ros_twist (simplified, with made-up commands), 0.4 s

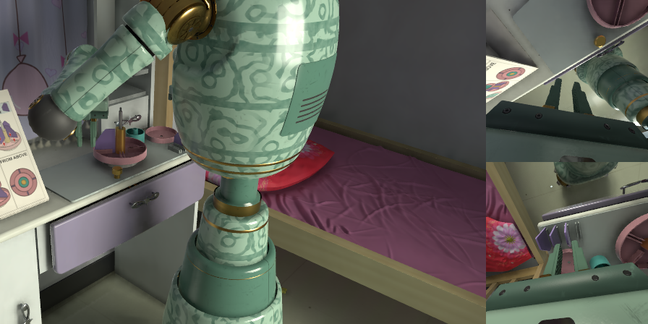R 372 -217 111, 0 -1 -100, 1 100 -1, 20. L 361 187 158, 0 0 -100, -72 -69 1, 22. Base. Camera -647 1036 752, 48 -77 -43, -82 -57 11

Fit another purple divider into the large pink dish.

right_twist: {linear: {x: -0.001, y: -0.001, z: -0.076}, angular: {x: 0.00, y: 0.01, z: -0.02}}
right_gripper: {position: 0.020}
left_twist: {linear: {x: 0.000, y: 0.000, z: 0.000}, angular: {x: 0.00, y: 0.00, z: 0.00}}
left_gripper: {position: 0.022}
cmd_vel: {linear: {x: 0.000, y: 0.000}, angular: {z: 0.000}}
